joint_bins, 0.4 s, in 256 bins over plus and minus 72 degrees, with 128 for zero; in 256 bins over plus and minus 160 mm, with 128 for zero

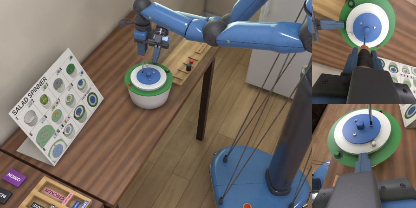R joints 27 20 68 55 -96 -97, 558 -257 132, 27 78 -57, 95 -32 1, 0. L joints -36 63 33 1 -95 -165, 614 -173 275, 1 -2 -100, 35 94 -1, 30. Torso joints 832. Base. Camera 651 1219 1458, -5 -67 -74, -100 6 0

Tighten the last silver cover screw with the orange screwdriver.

128 128 129 128 128 128 1 128 127 133 128 124 146 1 128 128 128 128
